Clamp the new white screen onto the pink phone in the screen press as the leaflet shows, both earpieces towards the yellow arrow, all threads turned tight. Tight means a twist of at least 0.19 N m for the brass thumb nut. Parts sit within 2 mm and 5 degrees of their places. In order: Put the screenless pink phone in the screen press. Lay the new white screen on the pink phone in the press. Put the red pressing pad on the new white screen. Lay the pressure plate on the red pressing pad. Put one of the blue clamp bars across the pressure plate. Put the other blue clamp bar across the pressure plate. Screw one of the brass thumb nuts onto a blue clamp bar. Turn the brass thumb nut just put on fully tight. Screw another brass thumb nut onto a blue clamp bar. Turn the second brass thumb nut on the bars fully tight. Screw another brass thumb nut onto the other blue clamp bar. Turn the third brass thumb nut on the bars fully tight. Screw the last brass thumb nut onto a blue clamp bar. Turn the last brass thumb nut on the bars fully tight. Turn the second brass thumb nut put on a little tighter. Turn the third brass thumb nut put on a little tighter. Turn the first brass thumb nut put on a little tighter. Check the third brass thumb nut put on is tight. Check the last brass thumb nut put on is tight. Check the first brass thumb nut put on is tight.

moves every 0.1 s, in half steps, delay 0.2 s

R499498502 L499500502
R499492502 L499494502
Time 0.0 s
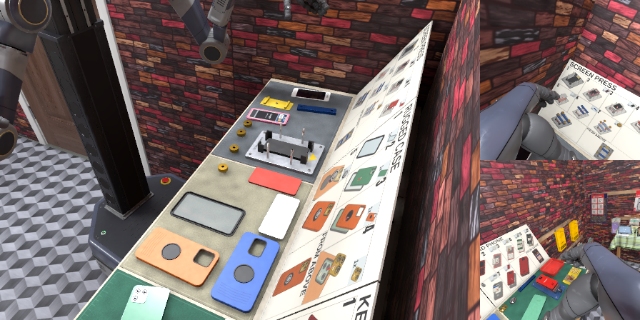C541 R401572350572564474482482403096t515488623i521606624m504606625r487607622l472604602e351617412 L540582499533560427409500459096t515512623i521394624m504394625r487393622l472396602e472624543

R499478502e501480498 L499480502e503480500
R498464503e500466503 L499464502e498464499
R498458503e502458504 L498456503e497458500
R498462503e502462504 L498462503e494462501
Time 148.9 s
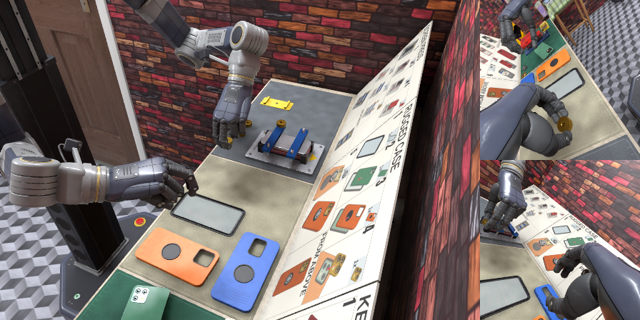C541 R466620366550585515581447525038t515520625i524573625m506573625r490540566l479539559e373622400 L489630424500600500527500596019t515472624i524437625m506439625r490457556l478459551e460609505

L534496511500438500500
L530498509501438498500
L530500509501438498500e473516493
L532500510500438500500t500489497i499504499m500506498e477512491
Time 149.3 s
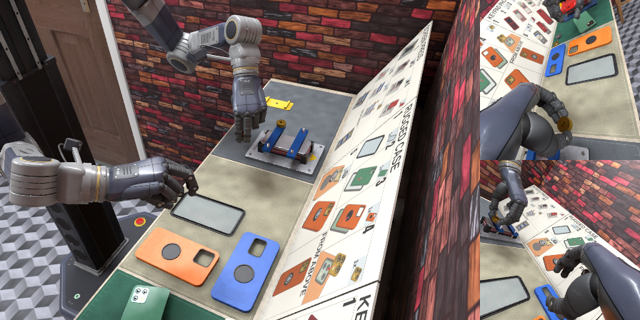C541 R466620366550585515581447525038t515520625i524573625m506573625r490540566l479539559e373622400 L498629427500600500480500598019t515472624i524437625m506439625r490457556l478458551e452614505

L534500511500438500500e480512486
L540504513501438498500t501487497i499505499e487510484
L546508515501440498500i499506498m500507497e496506485
L538520512500454500500e492506487
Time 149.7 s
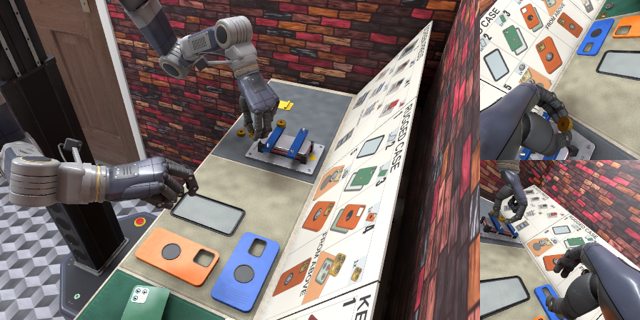C541 R466620366550585515581447525038t515520625i524573625m506573625r490540566l479539559e373622400 L504630429499600500442500582019t515471624i524437625m506439626r490457556l478458551e448616503

L526530508500470500500t500488497e488508489
L512520504501484498500t500489497i499504499m500506498e489506495
L502506501t500491498i499503499m500505498e496502499
hold
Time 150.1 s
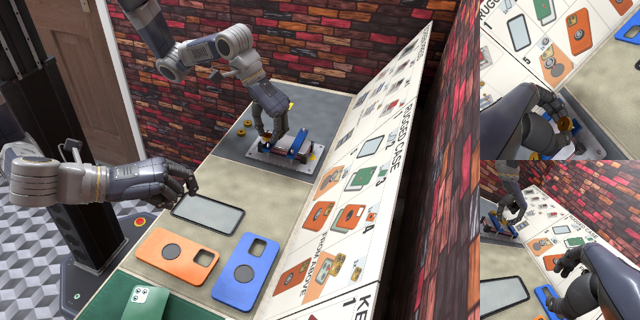C541 R466620366550585515581447525038t515520625i524573625m506573625r490540566l479539559e373622400 L512635431499600500420499560018t516471624i524437625m507439625r490457556l478458551e446617500

hold
L498504499
L498512499
L497516500
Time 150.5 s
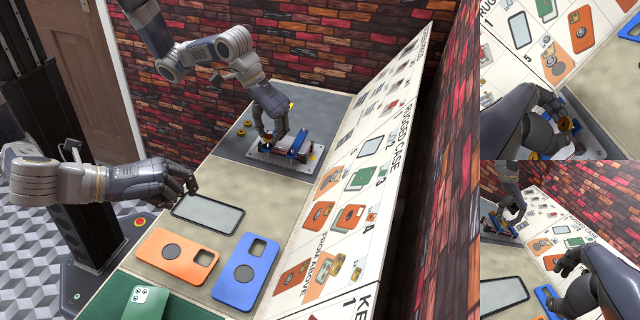C541 R466620366550585515581447525038t515520625i524573625m506573625r490540566l479539559e373622400 L512635431500600500420500559019t516472624i523436625m507439626r490457556l478458551e446618500

L497514500
hold
L499502502t500490497i499505499
Lt500488497m499506498
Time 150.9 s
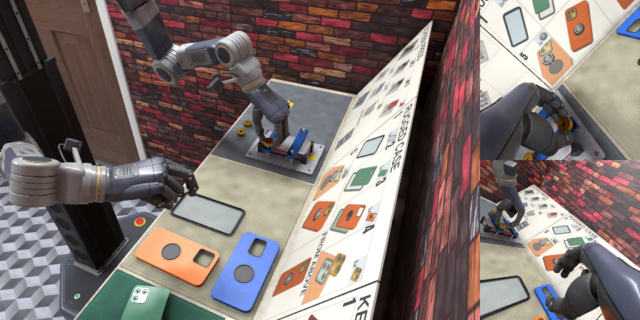C541 R466620366550585515581447525038t515520625i524573625m506573625r490540566l479539559e373622400 L512638431500600500420500560019t516472624i523436625m507439625r490457556l478458551e444618499

Li499506499
L499500502500506500500t500487496m499507497
L500500500500538500500
L500500500500574500500
L498500499500588500500t500487497
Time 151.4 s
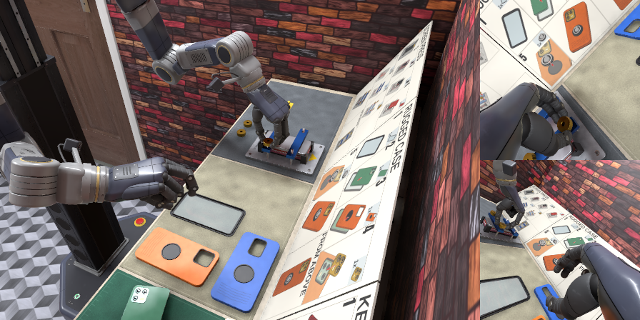C541 R466620366550585515581447525038t515520625i524573625m506573625r490540566l479539559e373622400 L512638431500600500428500569018t516471624i523437625m506440625r490457556l478458551e445618500

L498498499500592500500
L497498500499594502500
L497500500499594502500
L496500499499592502500e579444495
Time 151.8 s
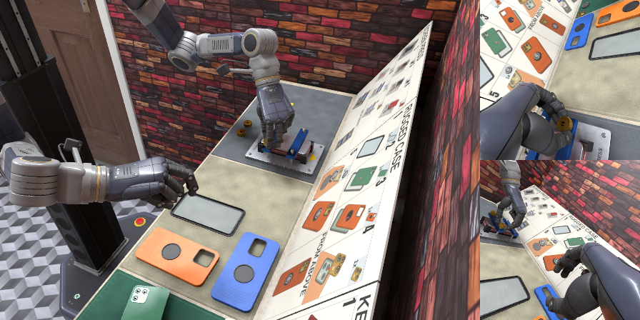C541 R466620366550585515581447525038t515520625i524573625m506573625r490540566l479539559e373622400 L512638430500600501487499599018t516471624i523436625m506440625r490457556l478458551e459609507

L496498499500592500500
L496498499500592500500
L496500499499592502500
L496500499499592502500
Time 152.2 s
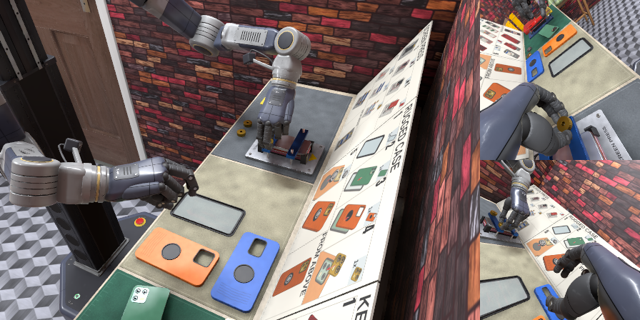C541 R466620366550585515581447525038t515520625i524573625m506573625r490540566l479539559e373622400 L512638430500600501546499589018t516471624i523436625m506439625r490457556l478458551e472600505

L494498501500586500500
L494498501500554500500t498488497
hold
hold
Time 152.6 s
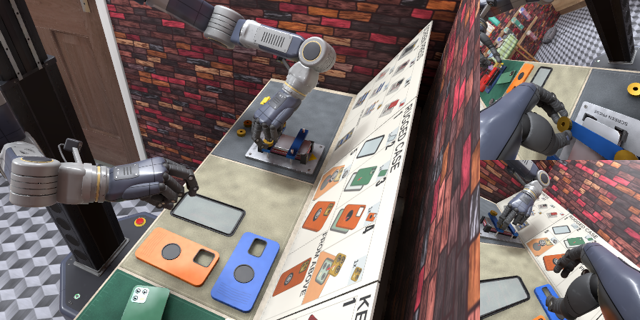C541 R466620366550585515581447525038t515520625i524573625m506573625r490540566l479539559e373622400 L512638430500600500591500541018t515471625i523437625m506440625r490457556l478458551e485588491

L497498500
L497500500500494500500t500490497i500504498m500504498
L499500502501458498500t500497499i500501499m500502499e482518536
L499498504501418498500t500501500i500499500m500499500
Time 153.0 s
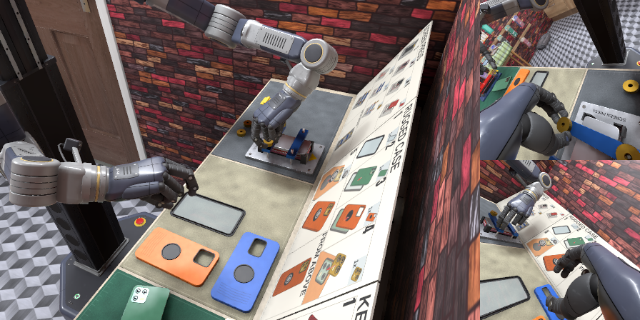C541 R466620366550585515581447525038t515520625i524573625m506573625r490540566l479539559e373622400 L512638430499600500591500542018t514472625i523438625m506440625r490457556l478458551e485588491

L498498506498400499500t501502500i499497500m500498500
L498500503498398499500t501503500i500496500m500497500e427560559
L499498502500398500500t501504500i500495500m500497499
L500498500500398500500t501505500i500494500m500492499r500502504l500501504
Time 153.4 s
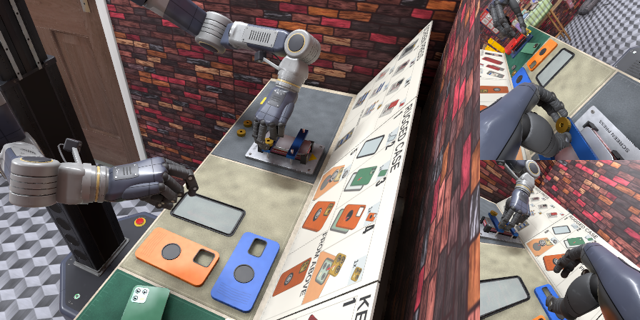C541 R466620367550585515581447525038t515520625i524573625m506573625r490540566l479539559e373623400 L511638431500600500545500589024t514474624i523435625m506435626r490457556l478458551e473599504

L500498500498398499500t501503500m500492499r500501503l500501503
L498498499498398499500i500497500r500502507l501502506
L498498499500398500500m501499500r500500504l500500503
L498498499501398498500r500500504l500500503
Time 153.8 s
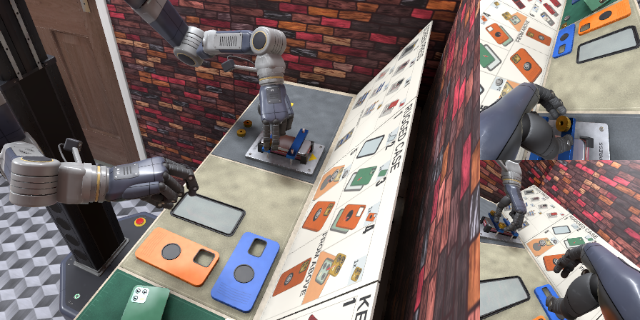C541 R466620367550585515581447525038t515520625i524573625m506573625r490540566l479539559e373623400 L512638431499600500469500595035t515478624i523429625m506427625r490458560l478460554e454612507

L498500499501398498500r500500502l500500502e453528460
L498500499502398501500r500500502
L500500500502398501500
L499500502503398500500r500500502l500500501
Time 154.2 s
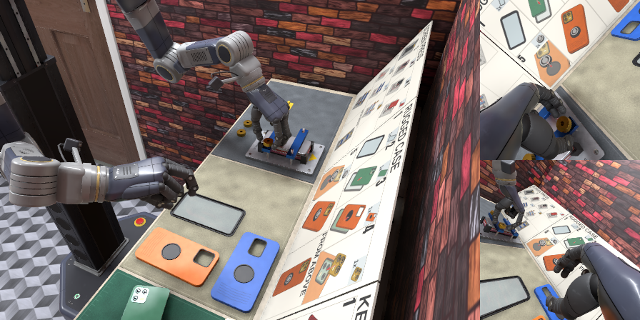C541 R466620366550585515581447525038t515520625i524573625m506573625r490540566l479539559e373622400 L512638431499600499417500555035t515478624i523429625m507428625r490459564l478460558e444618501

L497500500503398500500r500501501
L497500500503398500500r500501501e566478448
L500500500503398500500
L500498500503406500500l501501501
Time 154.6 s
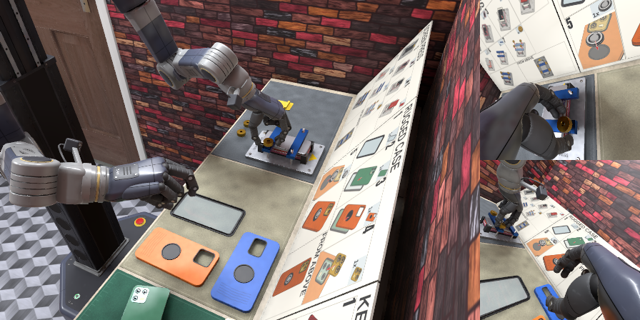C541 R466620366550585515581447525038t515520625i524573625m506573625r490540566l479539559e373622400 L512638431500600499404499472035t515478624i523429625m507428625r490459566l478460559e452617488

L496498499502442501500
L496498499502478501500
hold
hold
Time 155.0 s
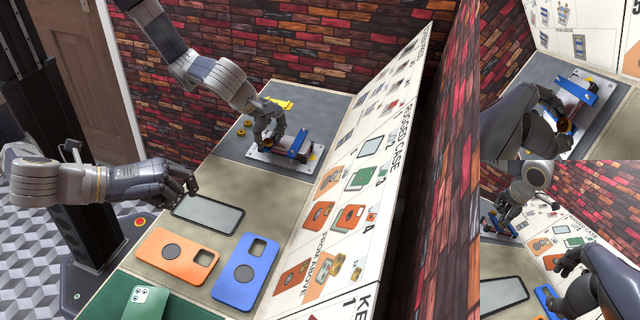C541 R466620366550585515581447525038t515520625i524573625m506573625r490540566l479539559e373622400 L512638431500600500426500432035t515478624i523429625m507428625r490460566l479461560e459613479

L499500502500502500500
hold
Lt500491500i501507500m500507500
Lt501496499i501500500m500501500
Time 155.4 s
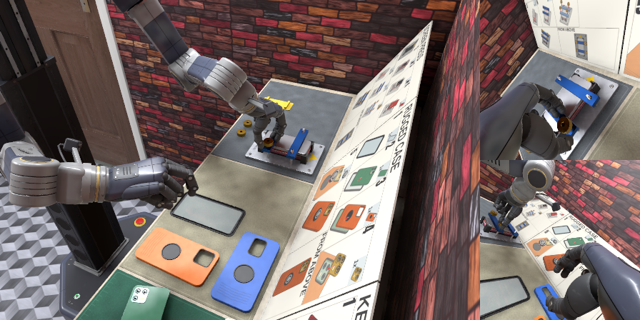C541 R466620366550585515581447525038t515520625i524573625m506573625r490540566l479539559e373622400 L512638431500600500426500433035t515478624i523429625m507428625r490460566l479461560e459613479

L497498500t501486497i500506499m499506499r500500498l500500498
Lt500501500i500504500m500504500r500500501l500499500
Lt500503501i500503501m500504501r500500501l500500501
Lt500504501i500502501m500503501r500500501l500500501
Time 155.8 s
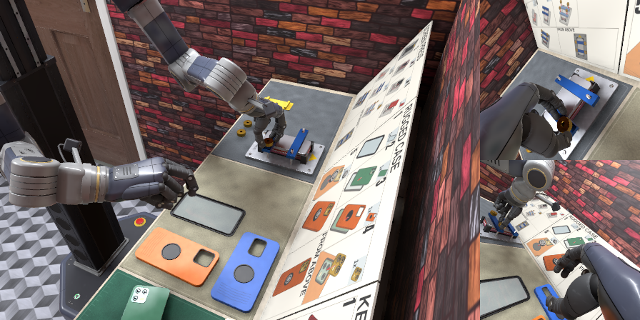C541 R466620366550585515581447525038t515520625i524573625m506573625r490540566l479539559e373622400 L512638431500600500426500433023t515471624i524434625m506434624r490460565l479461559e459613479

Lt500498500m500501500
Lt501483496i499508498m500507497r500500498l500500498
Lt500496500i500503500m500502500r499500500l501500500
Lt501495499i499503499m500502500
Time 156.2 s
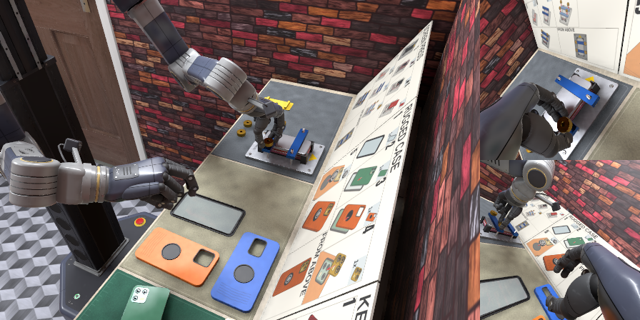C541 R466620366550585515581447525038t515520625i524573625m506573625r490540566l479539559e373622400 L512638431500600500426500433021t515472624i524436625m506437625r490460566l479461559e459613479

Lt502483495i498509497m499507497r500500498l500500499
Lt503472490i498514495m499512494l500500497
L499500502500522500500t503475491i498513496m499511495l501500497
L499500502500562500500t503476492r500500497l501499497e477516547
L499498502500588500500t502478493m500509497r500500497
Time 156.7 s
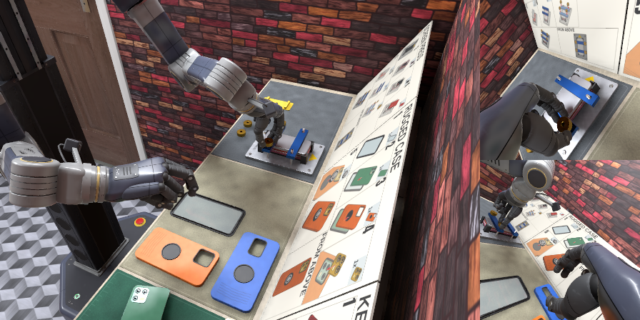C541 R466620366550585515581447525038t515520625i524573625m506573625r490540566l479539559e373622400 L512638431500600500425500434017t515470624i524438625m506438624r490460564l479461557e458614480

L499500502500596500500t501480493i499511496l500500498
L499500502500598500500t500481494m500507498r500500497l500500498
L498500499500598500500t500483495i499510497l500500498e451512546
L498500499498598499500t499485495i498509497m500506497r500499497l500499498
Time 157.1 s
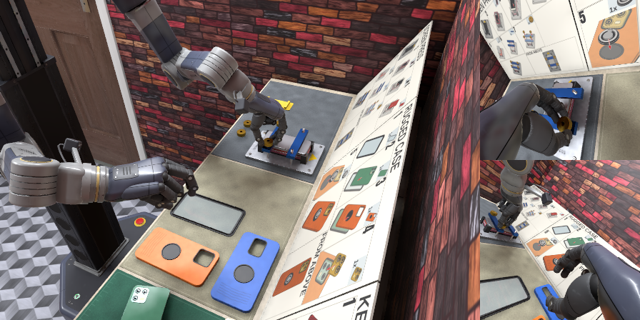C541 R466620366550585515581447525038t515520625i524573625m506573625r490540566l479539559e373623400 L512638431499600500400499493017t516470624i524437625m506439625r490460561l479460555e447619493

L497500500497598500500t499486496i498508498l500499498
L497500500500598500500m501506498r500499498e522482545
L497500500500598500500r500499498
L497500500500598500500l500499499
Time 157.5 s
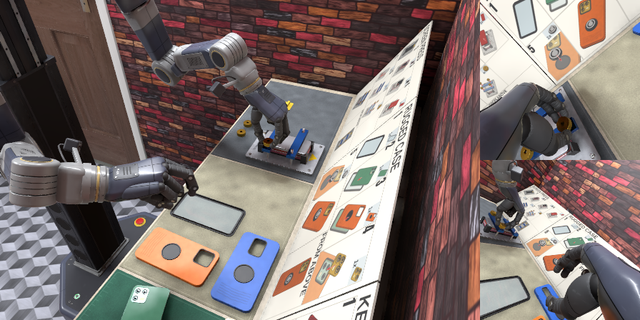C541 R466620366550585515581447525038t515520625i524573625m506573625r490540566l479539559e373623400 L512638431500600500422500562018t515470624i524437625m506438625r490459558l478459552e446617502

L497500500499598502500m500507497r499499499
L497500500499598502500
L496500502500600500500t500488497i499508498r499498499
L496500502500600500500m500506498
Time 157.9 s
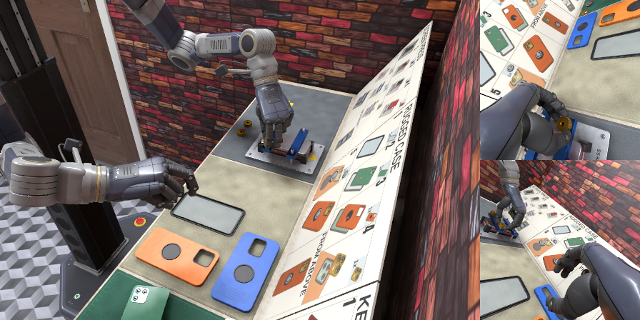C541 R466620366550585515581447525038t515520625i524573625m506573625r490540566l479539559e373623400 L512638431500600500484500599018t515470624i524437626m506438625r490458556l478458551e461608508

L496500502502598501500i498507498
L496500502502598501500
L496500502502600501500t501489497e570436439
L497498500500576500500
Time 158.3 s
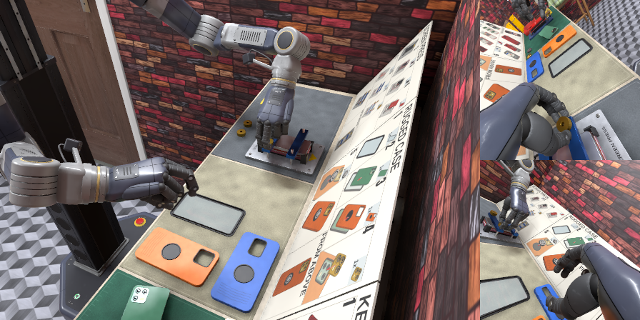C541 R466620366550585515581447525038t515520625i524573625m506573625r490540566l479539559e373623400 L512638430500600500547500588018t514471624i524438626m506438625r489457556l478458551e473599504

L497498500500536500500i499506498m500506498
hold
Lm500505498
hold
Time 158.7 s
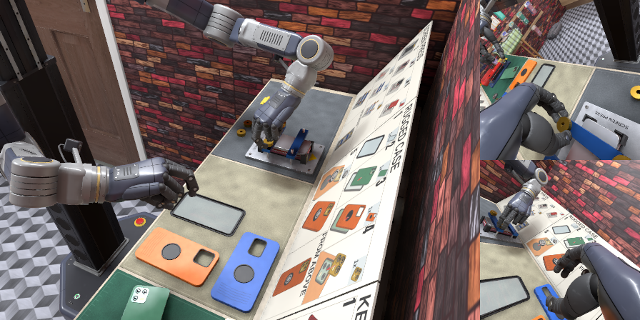C541 R466620366550585515581447525038t515520625i524573625m506573625r490540566l479539559e373622400 L512638430500600500586500552018t515471624i523438626m506438625r489457556l478458551e484589495

L498500503500478500500t500494499i500503499m500503499
L498500503500438500500t501500500i500501500m500501500
L499500502500410500500t501502500i500498500m500499500e447548558
L499500502500402500500t501503500i499497500m500498500
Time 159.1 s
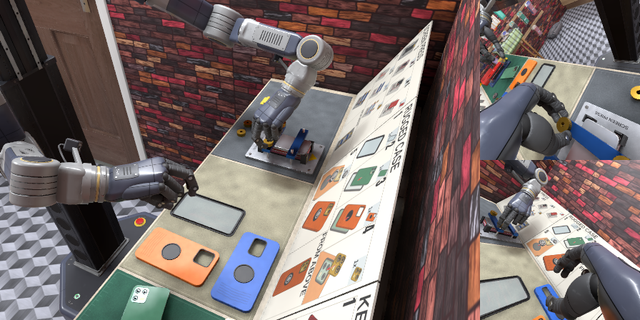C541 R466620366550585516581447525038t515520625i524573625m506573625r490540566l479539559e373622400 L512638430500600500579500562019t514472624i524438625m506437625r489457556l478458551e480593499

L499500502500400500500t501504500i499496500m500497500
L500498500500400500500t500506500i500493500m500493499r500501502l500501501
L498498499500402500500t500504500m500493499r501504503l500500503
L498498499501402498500t500502500r500501505l500501504
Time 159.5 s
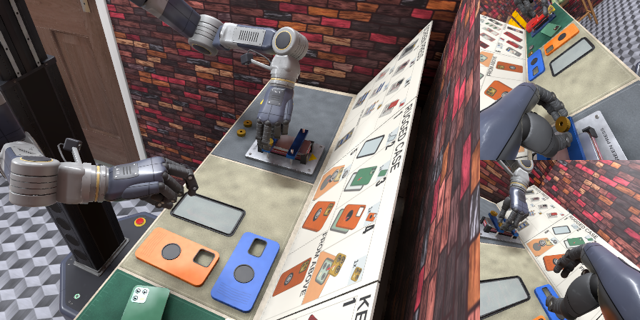C541 R466620367550585515581447525038t515520625i524573625m506573625r490540566l479539559e373622400 L512639431499600500517500599027t515475625i523434626m507434626r489457556l478458551e464605508

L498496499501402498500m500498500r500501504l501503504
L498496499498402499500m500501501r500500507l501502505
L498498499498402499500
L497500498501402498500m500501500e471522458
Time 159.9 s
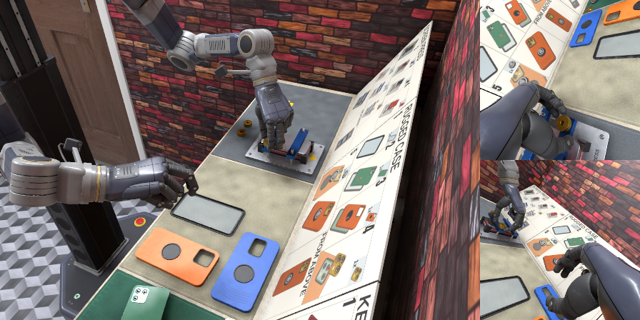C541 R466620367550585515581447525038t515520625i524573625m506573625r490540566l479539559e373622400 L512638431499600500446500584035t515478624i524429626m507427625r490459561l478461555e448616504

L497500500503402500500l500500502
L497500500502404501500r500500501
L498500499502402501500
L498500499503402500500e562482450
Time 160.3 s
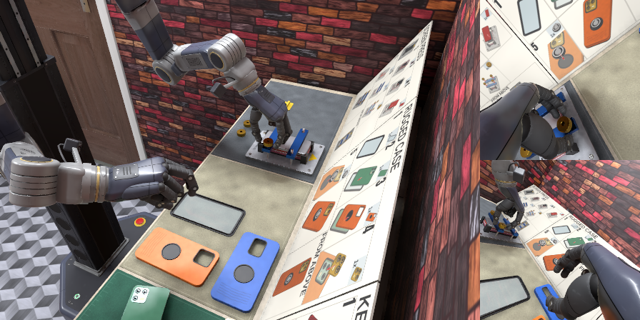C541 R466620366550585515581447525038t515520625i524573625m506573625r490540566l479539559e373623400 L512638431500600499403500525034t515478625i524429626m507429625r490460566l478461559e445619495

L499500502503402500500
L499498502503402500500
L497498498502424501500
L495498497502464501500
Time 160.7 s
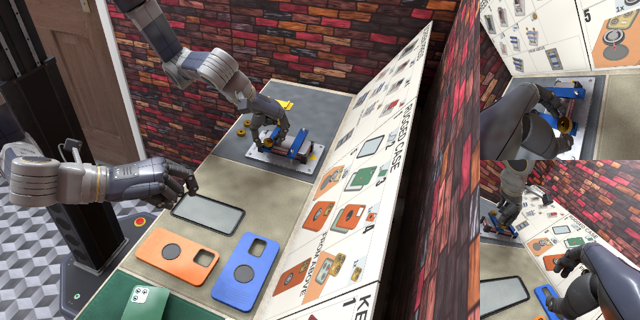C541 R466620366550585515581447525038t515520625i524573625m506573625r490540566l479539559e373623400 L512638431500600499412500453034t515478625i524429626m507429625r490460566l478461560e457615483

hold
L499498502500500500500
L499498502
Lt500494500i500506500m500508500
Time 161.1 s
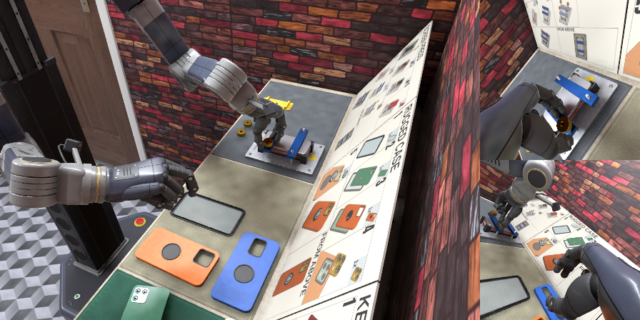C541 R466620366550585515581447525038t515520625i524573625m506573625r490540566l479539559e373623400 L512638431500600500426500433034t515478625i524429626m507429625r490460566l478461560e460613479

Lm500510500
Li500506500m500505500
Lt500495500i500506500m500504500
Lt500499500i500502500m500501500
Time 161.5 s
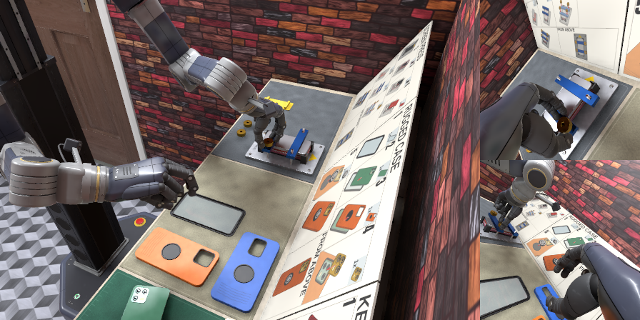C541 R466620366550585515581447525038t515520625i524573625m506573625r490540566l479539559e373623400 L512638431500600500426500433024t515473625i524434626m507436625r490460566l478461560e460613479

Lt501489497i499505498m499506498r500500499l501500499
Lt502478492i498510496m499510495r500500497l501500497
Lt503475491i498511496m499512495
L499500502500522500500t502478493i499510497m500510496r500500497e496502519
